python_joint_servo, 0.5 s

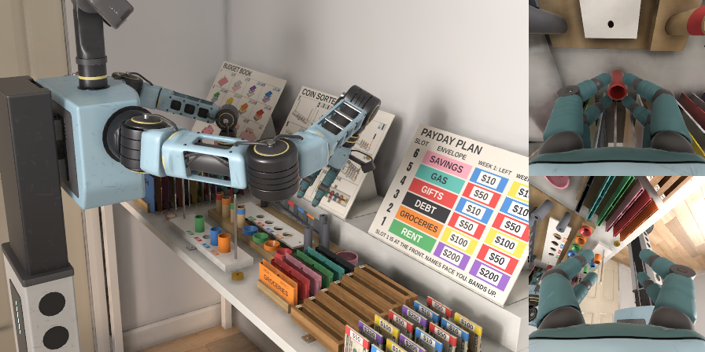R joints 84 64 -73 91 -67 106 -8, 438 -292 251, -27 32 -91, -77 -64 0, 60, tips 19 -38 131, 19 38 131, -19 38 131, -19 -38 131. L joints 80 48 -97 81 -95 75 -146, 532 281 57, 0 0 -100, -100 0 0, 14, tips 19 15 131, 19 -15 131, -19 -14 131, -19 15 131. Torso joints 712. Base. Camera -395 -1441 788, 49 80 -34, 85 -52 0
right.servo_j([1.469, 1.116, -1.282, 1.587, -1.173, 1.850, -0.131])
right.gripper.move(0.060)
right.move_thumb(0.019, -0.038, 0.131)
right.move_index(0.019, 0.038, 0.131)
right.move_middle(-0.019, 0.038, 0.131)
right.move_ring(-0.019, -0.038, 0.131)
left.servo_j([1.396, 0.835, -1.695, 1.409, -1.649, 1.305, -2.546])
left.gripper.move(0.014)
left.move_thumb(0.019, 0.015, 0.131)
left.move_index(0.019, -0.015, 0.131)
left.move_middle(-0.019, -0.014, 0.131)
left.move_ring(-0.019, 0.015, 0.131)
torso.move(0.712)
base.move(0.000, 0.000, 0.000)

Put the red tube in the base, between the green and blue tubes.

right.move_thumb(0.019, -0.039, 0.131)
left.servo_j([1.387, 0.833, -1.697, 1.404, -1.654, 1.293, -2.547])
left.gripper.move(0.000)
left.move_thumb(0.019, 0.004, 0.131)
left.move_index(0.019, -0.006, 0.131)
left.move_middle(-0.019, -0.005, 0.131)
left.move_ring(-0.019, 0.006, 0.131)
